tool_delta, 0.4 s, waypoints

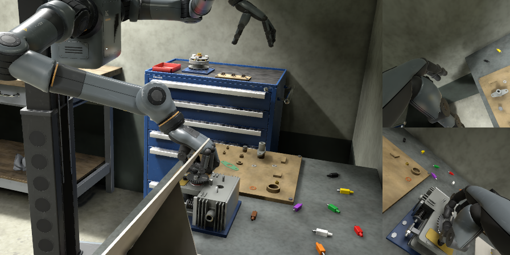R 39 435 934, 6 100 1, 96 -5 -26, 0, tips 17 36 107, 25 56 109, 6 44 67, -13 40 59. L 211 159 1392, 0 100 0, -100 0 9, 96, tips 17 13 122, 29 -106 123, 6 -107 125, -18 -107 121. Base. Camera 522, 1 32 95, 100 -4 0

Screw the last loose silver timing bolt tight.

R498498501499498549500t503519489i499482488m500500497r500501499 L500500500 B500500500
